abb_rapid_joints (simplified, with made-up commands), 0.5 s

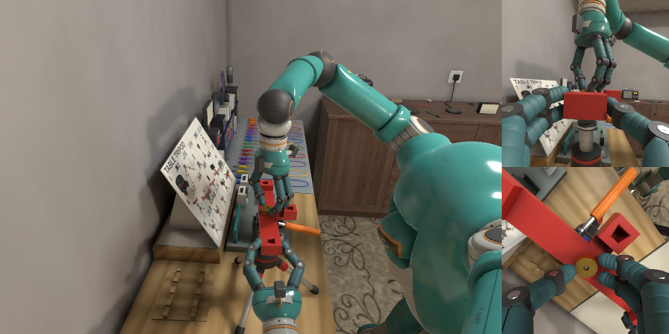R joints 142 45 -94 94 -58 82 114, 457 0 302, 2 2 -100, -76 65 -1, 23, tips 0 -19 145, 12 22 146, -12 21 146. L joints 98 83 -111 112 51 66 113, 446 126 279, 13 -94 33, -99 -14 -2, 35, tips 0 27 145, 12 -26 146, -12 -25 146. Torso joints 417. Base. Camera 453 655 747, 6 -88 -47, -100 -8 1
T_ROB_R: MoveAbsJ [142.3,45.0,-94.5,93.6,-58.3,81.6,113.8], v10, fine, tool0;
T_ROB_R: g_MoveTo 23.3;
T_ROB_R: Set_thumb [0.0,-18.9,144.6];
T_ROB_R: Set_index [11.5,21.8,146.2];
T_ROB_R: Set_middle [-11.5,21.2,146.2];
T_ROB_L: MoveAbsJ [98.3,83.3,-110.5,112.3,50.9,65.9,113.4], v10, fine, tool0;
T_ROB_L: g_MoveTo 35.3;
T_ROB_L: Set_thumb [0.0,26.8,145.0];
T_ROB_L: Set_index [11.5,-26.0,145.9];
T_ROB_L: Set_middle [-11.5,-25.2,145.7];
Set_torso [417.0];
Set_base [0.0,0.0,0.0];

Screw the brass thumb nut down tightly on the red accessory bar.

T_ROB_R: MoveAbsJ [136.4,44.9,-85.8,93.5,-63.8,86.9,56.1], v80, fine, tool0;
T_ROB_R: g_MoveTo 28.6;
T_ROB_R: Set_thumb [0.0,-22.9,145.6];
T_ROB_R: Set_index [11.5,22.8,146.2];
T_ROB_R: Set_middle [-11.5,22.2,146.2];
T_ROB_L: MoveAbsJ [98.4,83.5,-110.5,112.5,51.0,65.7,113.4], v10, fine, tool0;
T_ROB_L: g_MoveTo 20.7;
T_ROB_L: Set_thumb [0.0,-6.9,130.6];
T_ROB_L: Set_index [11.5,3.3,134.2];
T_ROB_L: Set_middle [-11.5,4.1,133.2];
Set_torso [416.1];
Set_base [0.0,-0.1,0.0];
